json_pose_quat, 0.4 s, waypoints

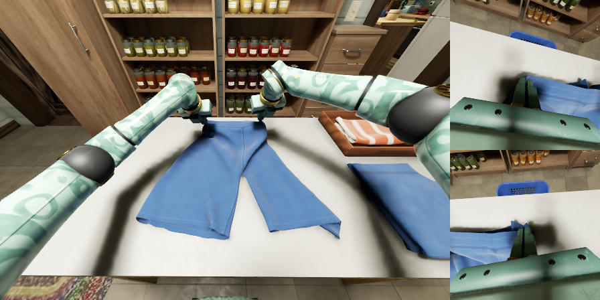R 728 -148 86, 47 0 -88, 14 -99 8, 2. L 727 88 65, 50 -16 -85, -8 -99 14, 3. Base. Head 0 46. Camera 202 0 432, 70 0 -72, 0 -100 0
{"right": {"position": [0.728, -0.148, 0.086], "rotation": [0.021, 0.967, 0.078, 0.241], "gripper": 0.002}, "left": {"position": [0.727, 0.088, 0.065], "rotation": [0.079, 0.962, -0.020, 0.259], "gripper": 0.003}, "base": [0.000, 0.000, 0.000], "head": [-0.001, 0.799]}

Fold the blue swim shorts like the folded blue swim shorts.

{"right": {"position": [0.734, -0.117, 0.050], "rotation": [0.020, 0.972, 0.079, 0.218], "gripper": 0.000}, "left": {"position": [0.732, 0.117, 0.043], "rotation": [0.063, 0.971, -0.014, 0.229], "gripper": 0.000}}
